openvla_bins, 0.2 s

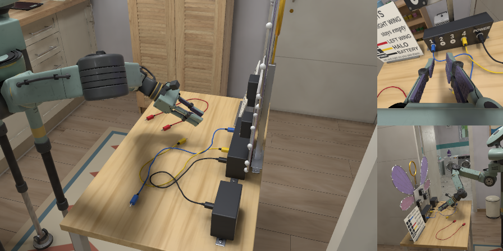R 28 -32 1078, 84 50 22, -27 73 -62, 26. Base. Camera 675, 1 -83 -55

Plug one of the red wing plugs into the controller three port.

119 136 120 105 136 141 55 128 128 128
